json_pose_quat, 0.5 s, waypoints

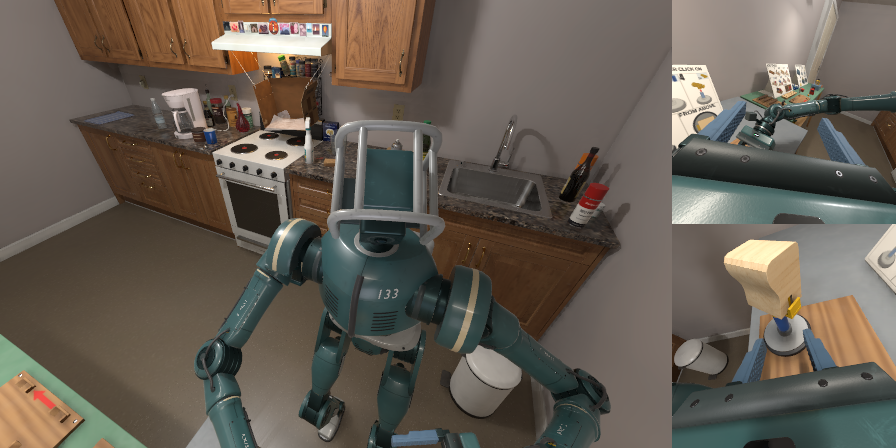R 479 152 902, -6 85 -53, 100 4 -4, 52. L 375 178 1139, 46 -89 -3, -89 -46 0, 101. Base. Camera 516 122 1698, -73 -34 -59, -42 91 1
{"right": {"position": [0.479, 0.152, 0.902], "rotation": [0.363, -0.611, -0.624, -0.325], "gripper": 0.052}, "left": {"position": [0.375, 0.178, 1.139], "rotation": [0.359, 0.614, -0.373, 0.596], "gripper": 0.101}, "base": [0.000, 0.000, 0.000]}

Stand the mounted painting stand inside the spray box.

{"right": {"position": [0.484, 0.148, 0.891], "rotation": [0.402, -0.544, -0.658, -0.331], "gripper": 0.049}}
